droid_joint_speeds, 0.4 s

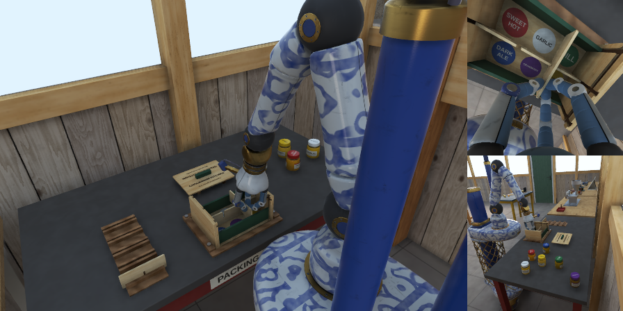R joints -22 9 -19 144 12 17 82, 375 27 64, 19 2 -98, 1 -100 -2, 0, tips 0 -10 146, 6 4 145, -5 4 145. Torso joints 544. Base. Camera -205 419 660, 73 -44 -52, -54 -84 -5

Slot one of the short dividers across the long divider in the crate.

[0.10, 0.11, 0.11, 0.02, 0.16, -0.12, -0.15, 0.85, 0.000, 0.000, 0.000, 0.000, 0.000, 0.000, 0.000, 0.000, 0.000, 0.000, 0.000, 0.000, 0.000]
